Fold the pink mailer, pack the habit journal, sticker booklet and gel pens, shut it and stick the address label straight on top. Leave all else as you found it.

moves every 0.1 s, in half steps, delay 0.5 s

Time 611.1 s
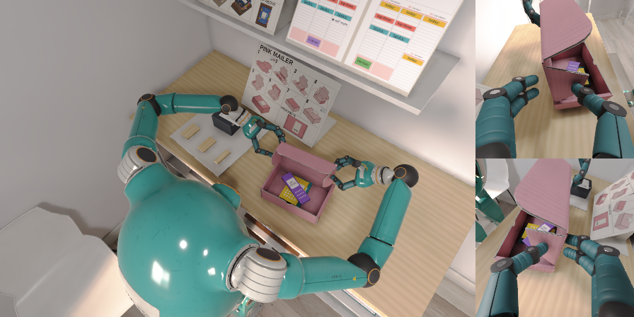C557 R563752399430557543536477590023t500481642i512522644m488521644e567743314 L513752429570558458437521425050t500535645i512467646m488467647e398722460

R477534470528478485500t500507499i500493499m500494499 L484532463527522483500t500499501
R479536473527478486500t500520496i500485497m500486497 L487536468525522484500
R481538477524478485500t500529492i500477494m500479494 L489538471525520487500i500502501
R483540480520482487500t500520494i500482495m500486496 L492538476523518488500
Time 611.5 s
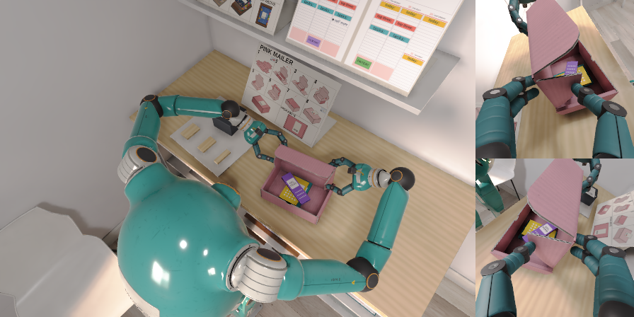C557 R559753396430557542520460589056t500460646i512533647m488533647e566746310 L514753423570558458431540440050t500534645i512467646m488467647e399723460

R488536484517484489500t500510498i500484497m500489499 L496532482519516488500i500501500
R495524492510490494500t500499502i500491499m500496501 L496520490510510494500t500499499
R499512498503496498500t500495503i500495501m500499502 L501506497e501496502
Rt500494503i500499501m500502502 Lt500498499i500499500
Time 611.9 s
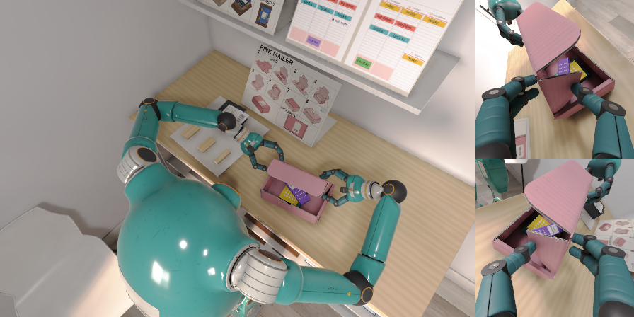C557 R554760389430557543499440580047t500465645i512531647m488528646e562753302 L510760415570558458429560463050t500534646i512466646m488467647e397727458

hold
R498502501t500496501i500501500m500502501
Rm500502500
Rt500498500i500501500m500502500 Lt500497499
